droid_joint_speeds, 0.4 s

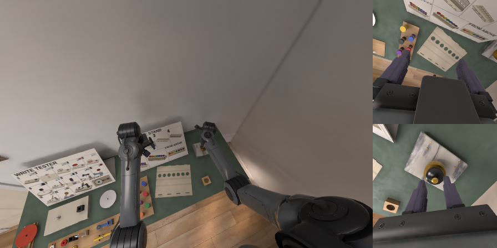R joints 16 2 10 73 36 -89 107, 494 -374 950, 0 0 -100, 45 -89 0, 34. L joints 34 -13 -21 76 4 -113 21, 561 14 1158, 0 0 -100, 0 -100 0, 94. Torso joints 670. Base. Camera 221 -38 1792, 48 -30 -82, -54 -84 0

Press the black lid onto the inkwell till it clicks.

[0.07, 0.26, -0.38, 0.34, 0.17, -0.54, 0.15, 0.64, 0.00, 0.00, 0.00, 0.00, 0.00, 0.00, 0.00, 0.00, 0.000, 0.000, 0.000, 0.000]
